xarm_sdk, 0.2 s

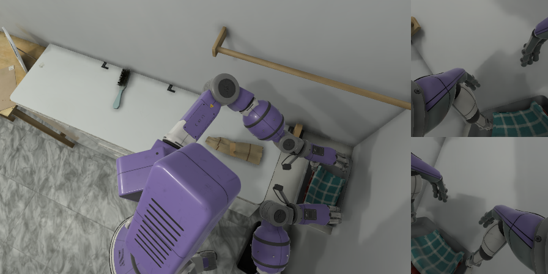R 540 12 981, 50 -2 -87, 82 -30 48, 83, tips 15 -2 125, 21 96 126, 4 95 126, -13 94 122. L 615 148 981, 39 -31 -86, -82 30 -48, 84, tips 15 2 125, 21 -97 126, 4 -96 126, -13 -95 122. Base. Camera 199 -12 1965, 0 37 -93, 98 -20 -8
right.set_servo_cartesian([540.0, 12.1, 981.3, 150.9, -7.8, 74.1])
right.set_gripper_position(736)
right.move_thumb(14.9, -2.1, 124.8)
right.move_index(20.9, 96.5, 126.0)
right.move_middle(3.7, 95.5, 125.7)
right.move_ring(-12.5, 94.5, 121.9)
left.set_servo_cartesian([615.0, 147.5, 981.0, -150.8, -7.9, -114.6])
left.set_gripper_position(740)
left.move_thumb(14.7, 2.1, 124.8)
left.move_index(21.3, -96.7, 126.1)
left.move_middle(3.8, -96.3, 125.6)
left.move_ring(-12.8, -95.5, 122.1)
base.move(0.0, 0.0, 0.0)

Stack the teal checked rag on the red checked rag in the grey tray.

right.set_servo_cartesian([519.7, 6.3, 997.5, 149.9, -7.7, 76.3])
right.set_gripper_position(850)
right.move_thumb(15.0, -11.9, 123.6)
right.move_index(20.9, 105.1, 124.8)
right.move_middle(3.7, 105.9, 125.6)
right.move_ring(-12.5, 106.5, 121.9)
left.set_servo_cartesian([592.7, 155.3, 997.2, -149.2, -7.9, -112.8])
left.set_gripper_position(850)
left.move_thumb(14.7, 12.1, 122.6)
left.move_index(21.2, -105.4, 123.9)
left.move_middle(3.8, -106.3, 125.6)
left.move_ring(-12.7, -103.7, 122.0)
base.move(-0.1, 0.1, 0.0)
